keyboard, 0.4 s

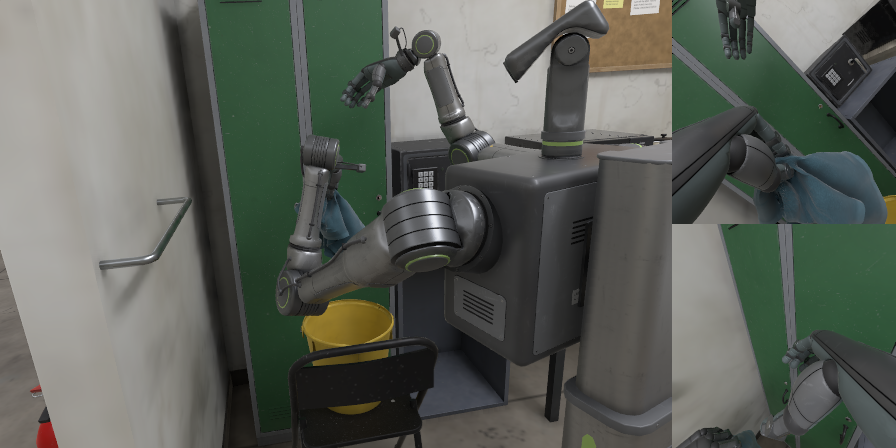R 56 37 1357, -61 76 -24, -49 -12 86, 94, tips 18 1 148, 25 112 149, 5 112 149, -15 113 145, -33 113 127. L -29 278 1232, -10 87 48, -15 47 -87, 3, tips 15 -43 148, 25 -61 150, 6 -66 152, -15 -58 145, -33 -60 130. Camera 1400, -2 29 96, 100 6 0

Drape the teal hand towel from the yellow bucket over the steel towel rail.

R> d24 f80 s42 k7 e3 j14 z2 little 0 2 0 L> a7 r92 w2 i9 q3 l3 x3
